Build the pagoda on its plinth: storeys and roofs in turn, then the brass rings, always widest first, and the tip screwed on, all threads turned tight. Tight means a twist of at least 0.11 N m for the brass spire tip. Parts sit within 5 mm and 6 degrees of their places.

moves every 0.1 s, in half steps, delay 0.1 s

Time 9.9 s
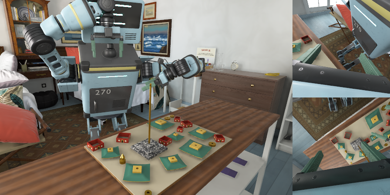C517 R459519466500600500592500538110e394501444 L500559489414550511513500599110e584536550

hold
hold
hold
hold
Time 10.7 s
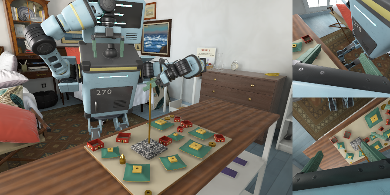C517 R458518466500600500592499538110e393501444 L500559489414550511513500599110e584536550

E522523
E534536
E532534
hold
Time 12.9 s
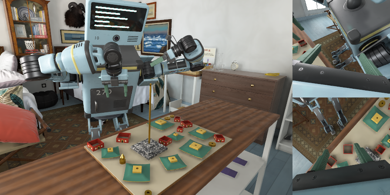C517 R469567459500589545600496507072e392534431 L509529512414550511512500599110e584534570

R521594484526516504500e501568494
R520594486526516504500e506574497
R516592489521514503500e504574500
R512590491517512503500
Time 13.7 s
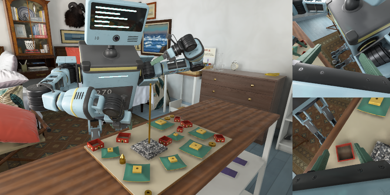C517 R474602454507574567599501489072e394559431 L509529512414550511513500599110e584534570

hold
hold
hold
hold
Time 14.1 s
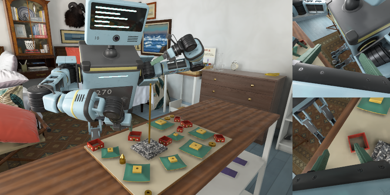C517 R475603455507574566599500489072e395559431 L509529512414550511513500599110e584534570

R504500500500514500500
R511500502500530500500
R514500504501542498500
R516500505501548498500
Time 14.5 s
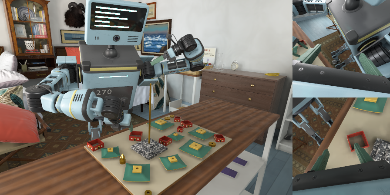C517 R477603455520574564596500470072e389559430 L509529512414550511513500599110e584534570

R517500503500550500500e454492499
R517498503498550499500
R517498503498548499500
R516500505500548500500
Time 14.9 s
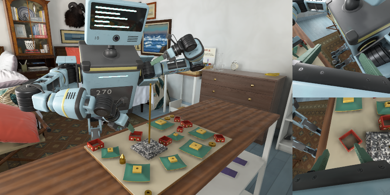C517 R480603456539574554581500441072e380557430 L509529512414550511513500599110e584534570

R517500503500550500500
R518500501500550500500
R517500503500550500500e485464498
R517498503498550499500
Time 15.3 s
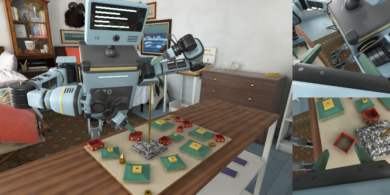C517 R483603456556574536554500416072e376552430 L509529512414550511513500599110e584534570

R517498503500550500500e501474498
R517498503501550498500e509510501
R515500502501552498500
R515500502500552500500
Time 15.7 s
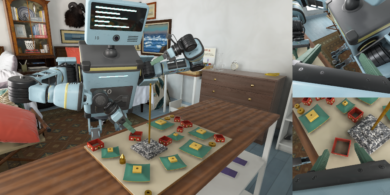C517 R487603457566574514520500402072e377552430 L509529512414550511513500599110e584534570

R514496499500544500500
R512498500501536498500
R507498500499522497500
hold
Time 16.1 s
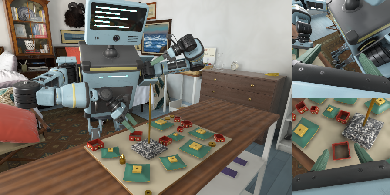C517 R489603458567574494491500400072e382556430 L509529512414550511513500599110e584534570

hold
hold
hold
R505516503
R510530506
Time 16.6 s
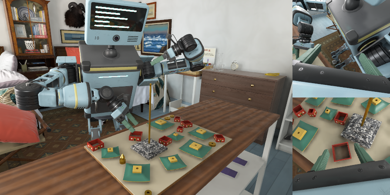C517 R490603458567574493489500401072e383558430 L509529512414550511513500599110e584534570

R509538508e515518502
R507540504e508520502
R502538501
R500534500
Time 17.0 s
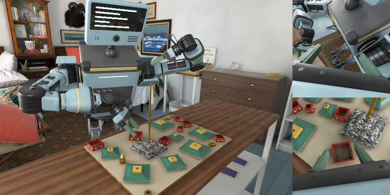C517 R491612459567574493489500401072e384563431 L509529512414550511513500599110e584534570

R500520500
R500506500
hold
R500500500501500503493
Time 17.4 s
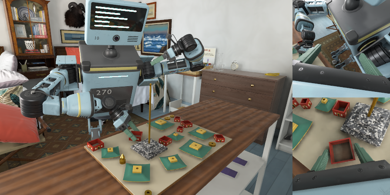C517 R491615459567574493489500401072e384565431 L509529512414550511513500599110e584534570

R500500500
R500500500500500500493
R500500500500498500493
hold
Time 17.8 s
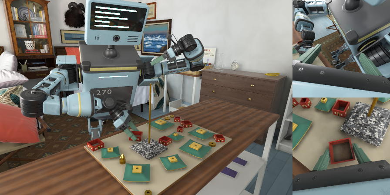C517 R491615459566575493490500401060e385564431 L509529512414550511513500599110e584534570

R500500500500500500493
hold
R500500500500500500493
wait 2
R500474500
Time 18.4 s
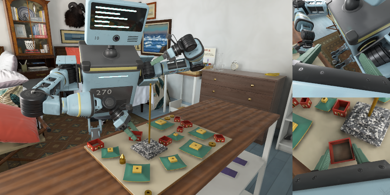C517 R491615459566575494490500400060e385564431 L509529512414550511513500599110e584534570

R501446498e500462493
R502420497500498500500e501440491
R504404493500494500500e495430492
R509396489500488500500e491424495
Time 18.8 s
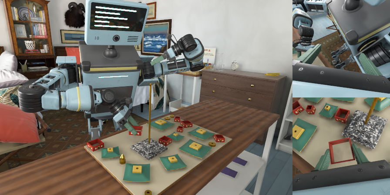C517 R492602458567574494491500400060e384553430 L509529512414550511513500599110e584534570

R512398484500484500500e494426499
R512398484500482500500
R512398484500480500500
R513396482500480500500
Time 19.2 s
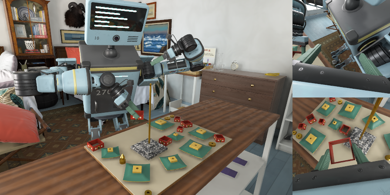C517 R494579455567574502503500400060e383539430 L509529512414550511513500599110e584534570

R513398482502482501500
R513400482502480501500
R514400480500478500500
R517402475500476500500
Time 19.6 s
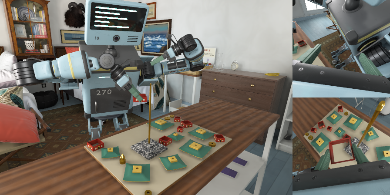C517 R497557451566574512518500402060e387531431 L509529512414550511513500599110e584534570

R521406473500472500500
R525418466500464500500
R528428461500460500500
R528450461500460500500
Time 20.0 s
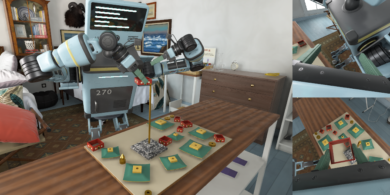C517 R501537445561574528541500409060e399527433 L509529512414550511513500599110e584534570

R527478462500460500500
R524494463500462500500
R520508470500470500500
R513526482500482500500
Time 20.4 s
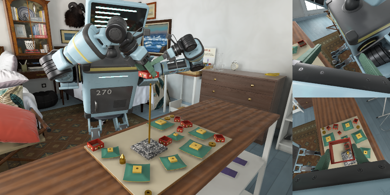C517 R507532437550574544566501425060e416526438 L509529512414550511513500599110e584534570

R505530491500492500500
hold
hold
hold
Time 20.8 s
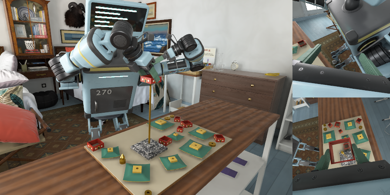C517 R508536435548574547570500429060e418528439 L509529512414550511513500599110e584534570

hold
hold
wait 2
R500524500
R500554500
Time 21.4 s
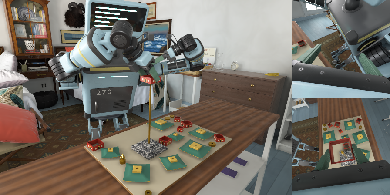C517 R508536435548574547570500429060e417529438 L509529512414550511513500599110e584534570

R499580497
R498594499
R499602502
R499604502e479556488
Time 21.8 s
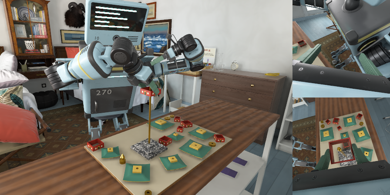C517 R508554435548574547570500428060e412541434 L509529512414550511513500599110e584534570

R500604500e482550492
R500604500
R500604500
R499602502
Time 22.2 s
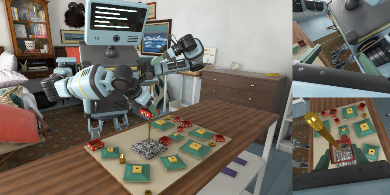C517 R508577435548574547570501428060e409553433 L509529512414550511513500599110e584534570

R499604502
R500600500
R500582500
R499560502
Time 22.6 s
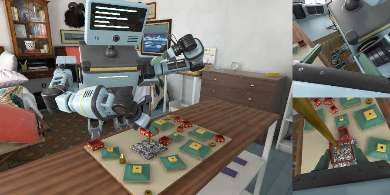C517 R508599435548574547570501428060e408564434 L509529512414550511513500599110e584534570

R500530500
R500508500
hold
hold
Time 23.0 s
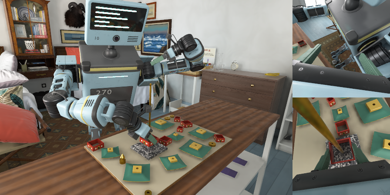C517 R508605435548574547570500428060e408566435 L509529512414550511513500599110e584534570

hold
R499508497
R499516497
R501520498
R500518500
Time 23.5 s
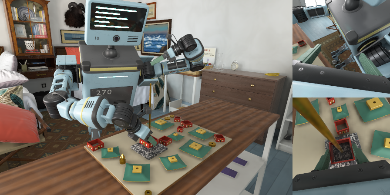C517 R508607435548574547570500428060e409567435 L509529512414550511513500599110e584534570

R500512500
hold
hold
hold
R500504500499502502511
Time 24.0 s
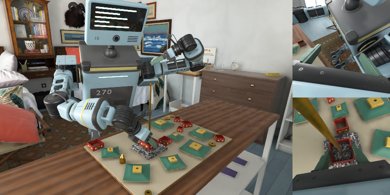C517 R508608435548574547570500428059e409568435 L509529512414550511513500599110e584534570

hold
R500502500500500500500
hold
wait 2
R487484487
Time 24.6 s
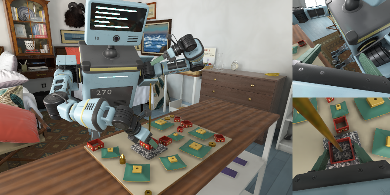C517 R508609435548574546569500428070e408568435 L509529512414550511513500599110e584534570

R471468474
R458456466
R450456475500500500493 L500500500
R441466509
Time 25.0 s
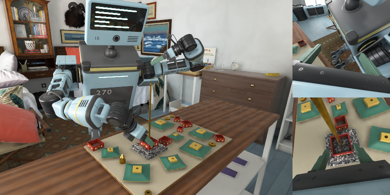C517 R500601429548574546569500428068e401564433 L509529512414550511513500599110e584534570

R437482549
R440494578500500500496e415500494
R452496593
R472498599
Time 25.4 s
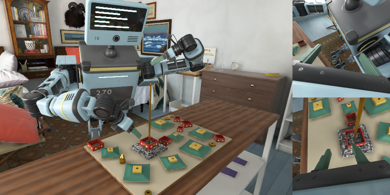C517 R487598444549575546569499428059e384564431 L509529512414550511513500599110e584534570

R493498603
R518496603
R538494597
R558494587501500498500e563492500
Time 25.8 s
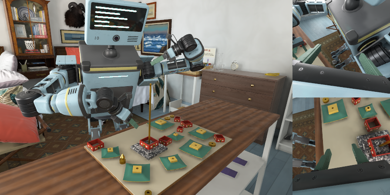C517 R488598463548575546569500428059e387564431 L509529512414550511513500599110e584534570

R572494579
R577492573
R581494571
R581492571
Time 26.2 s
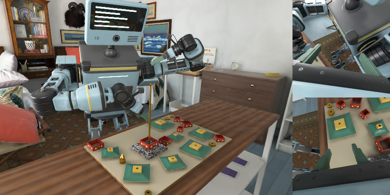C517 R503597480548574546569500428059e406562433 L509529512414550511513500599110e584534570

R579494570
R577500566
R571510560
R549528543e553506529
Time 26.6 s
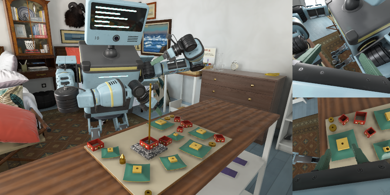C517 R520596495548574546569500428059e425562441 L509529512414550511513500599110e584534570

R525540521
R506528506
hold
hold
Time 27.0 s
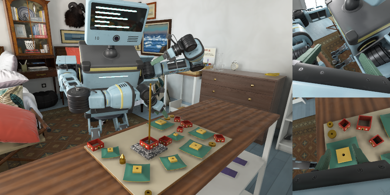C517 R525602500548574546569500428059e428564443 L509529512414550511513500599110e584534570

R500500500
hold
hold
R497516498500496500500
R494534494500494500500
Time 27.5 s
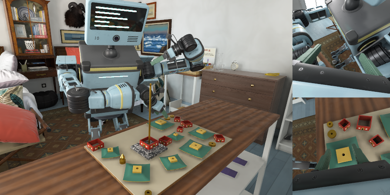C517 R525603500548574547570500428059e428565443 L509529512414550511513500599110e584534570

R496542495500496500500
R499538497
R500524500
hold
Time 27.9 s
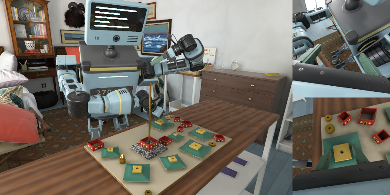C517 R525611499547574548571500430059e427569444 L509529512414550511513500599110e584534570

hold
R500500500500500500493
hold
R500500500500500500493
R500500500500500500493
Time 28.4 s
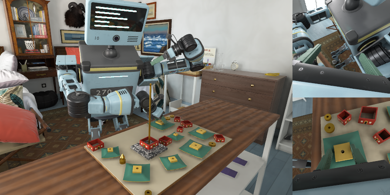C517 R525611499547574548571500430049e427569444 L509529512414550511513500599110e584534570

R500500500500500500493
hold
R500500500
R500500500500500500493
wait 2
R500476500
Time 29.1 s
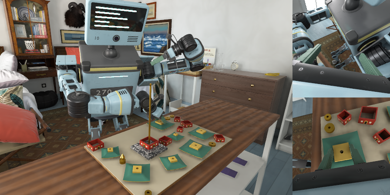C517 R525611499547574548571500430046e427569444 L509529512414550511513500599110e584534570

R499448497
R498422492
R496408484
R493404473
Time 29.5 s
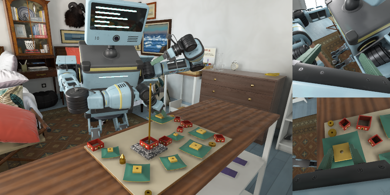C517 R524593497547574548571500430046e427561442 L509529512414550511513500599110e584534570

R491406464
R491406460
R490408457
R489408456
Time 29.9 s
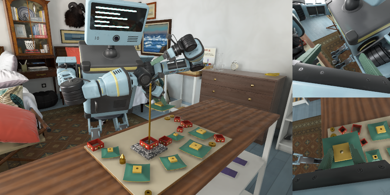C517 R522575489547574548571500430046e424551439 L509529512414550511513500599110e584534570

R489408456500502500500
R490408457
R489410456
R488412453
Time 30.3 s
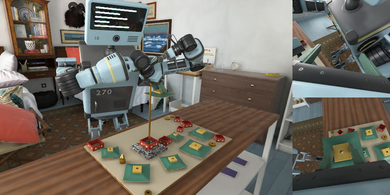C517 R520555480547574547571500429046e422541438 L509529512414550511513500599110e584534570

R487414448
R484420440
R482428432
R480440423500502500500
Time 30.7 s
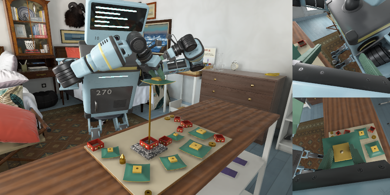C517 R516538467547574547571500429046e421532439 L509529512414550511513500599110e584534570

R479450418
R476462411
R475474409
R476488411
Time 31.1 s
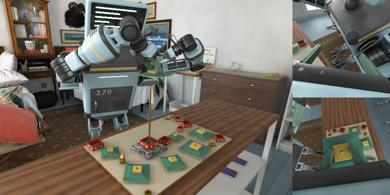C517 R511528445548574547570500429046e420527440 L509529512414550511513500599110e584534570

R479502421499502502500
R487520448
R495532476
R500524493500500500500
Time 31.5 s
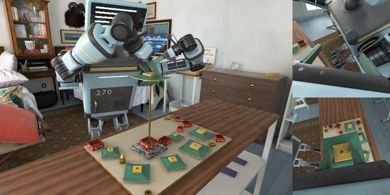C517 R508532436548574546570500428046e420527440 L509529512414550511513500599110e584534570

R500508500
hold
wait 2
R500506500
R500514500500502500500
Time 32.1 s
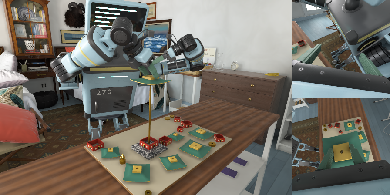C517 R508533436548574547570500428046e419529439 L509529512414550511513500599110e584534570

R500516500
R500516500
R500516500
R500516500
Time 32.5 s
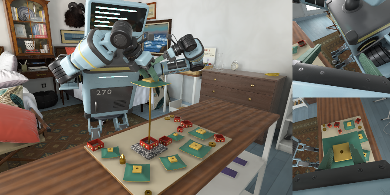C517 R508537436548574546569500428046e418531438 L509529512414550511513500599110e584534570

hold
R500502500
hold
hold
R500526500
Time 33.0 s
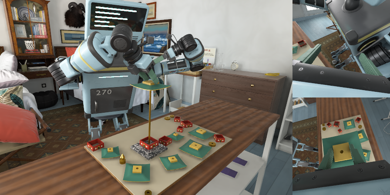C517 R508539436548574546569500428046e418532438 L509529512414550511513500599110e584534570

R500554500
R499578497
R500590500e476548486
R500598500e477552489
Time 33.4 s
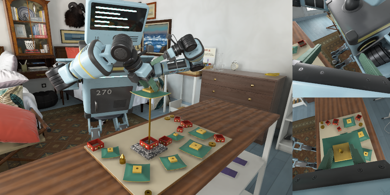C517 R508551436548574546569500428046e414541435 L509529512414550511513500599110e584534570

R500598500
R498598499
R500598500
R500598500
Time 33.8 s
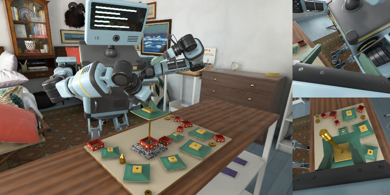C517 R508573435548574546569500428046e410554434 L509529512414550511513500599110e584534570

R499596502
R498592499
R498584499
R500562500
